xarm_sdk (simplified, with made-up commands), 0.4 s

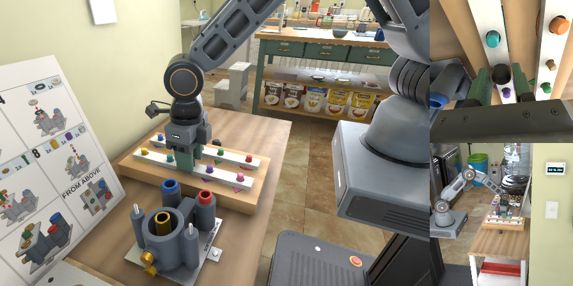R 502 203 68, 0 -1 -100, -1 -100 1, 35. Base. Camera 302 573 380, 30 -79 -54, -93 -36 2
arm.set_servo_cartesian([502.1, 202.8, 68.4, 179.6, 0.2, -0.4])
arm.set_gripper_position(312)
base.move(0.0, 0.0, 0.0)

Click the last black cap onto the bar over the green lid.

arm.set_servo_cartesian([501.8, 166.9, 104.3, 179.6, 0.1, -0.5])
base.move(0.2, 0.0, 0.0)
